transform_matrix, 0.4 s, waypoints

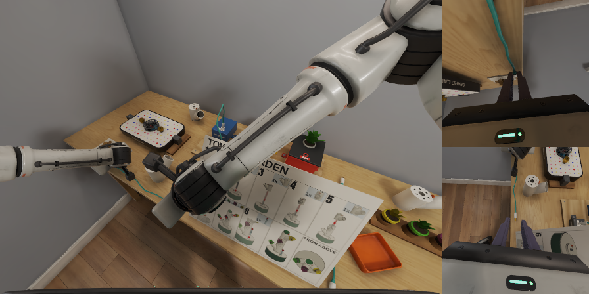R 337 131 147, 30 40 -86, 80 -61 0, 31. L 561 496 27, 39 69 -61, -87 50 0, 12. Base. Head 0 49. Camera 148 0 581, 66 0 -75, 0 -100 0
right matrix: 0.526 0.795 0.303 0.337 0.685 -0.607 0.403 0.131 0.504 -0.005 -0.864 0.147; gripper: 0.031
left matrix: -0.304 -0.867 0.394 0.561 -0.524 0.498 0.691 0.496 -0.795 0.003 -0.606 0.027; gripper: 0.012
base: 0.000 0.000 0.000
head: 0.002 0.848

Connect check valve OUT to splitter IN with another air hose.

right matrix: 0.526 0.795 0.303 0.337 0.685 -0.607 0.403 0.132 0.504 -0.004 -0.864 0.146
left matrix: -0.387 -0.857 0.341 0.560 -0.640 0.516 0.570 0.482 -0.664 0.003 -0.748 0.131; gripper: 0.000
